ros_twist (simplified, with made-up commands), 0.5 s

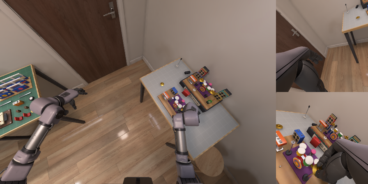R 375 -343 938, 0 0 -100, 76 -64 0, 6, tips 14 33 125, 21 54 126, 5 54 125, -12 42 56, -28 40 51. L 419 392 1030, 0 0 -100, -93 37 0, 96, tips 15 12 123, 26 -105 124, 5 -106 125, -16 -106 122, -40 -102 103. Base. Head 0 69. Camera 216 0 1707, 36 0 -93, 0 -100 0

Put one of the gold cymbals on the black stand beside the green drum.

right_twist: {linear: {x: 0.001, y: 0.000, z: -0.019}, angular: {x: 0.00, y: 0.00, z: 0.00}}
right_gripper: {position: 0.000}
right_thumb: {thumb_x: 0.000, thumb_y: 0.000, thumb_z: 0.000}
right_index: {index_x: 0.000, index_y: 0.000, index_z: 0.000}
right_middle: {middle_x: 0.000, middle_y: 0.000, middle_z: 0.000}
right_ring: {ring_x: 0.000, ring_y: 0.000, ring_z: 0.000}
right_little: {little_x: 0.000, little_y: 0.000, little_z: 0.000}
left_twist: {linear: {x: 0.000, y: 0.000, z: 0.000}, angular: {x: 0.00, y: 0.00, z: 0.00}}
left_gripper: {position: 0.096}
left_thumb: {thumb_x: 0.000, thumb_y: 0.000, thumb_z: 0.000}
left_index: {index_x: 0.000, index_y: 0.000, index_z: 0.000}
left_middle: {middle_x: 0.000, middle_y: 0.000, middle_z: 0.000}
left_ring: {ring_x: 0.000, ring_y: 0.000, ring_z: 0.000}
left_little: {little_x: 0.000, little_y: 0.000, little_z: 0.000}
cmd_vel: {linear: {x: 0.000, y: 0.000}, angular: {z: 0.000}}
head: {pan: 0.00, tilt: 0.00}
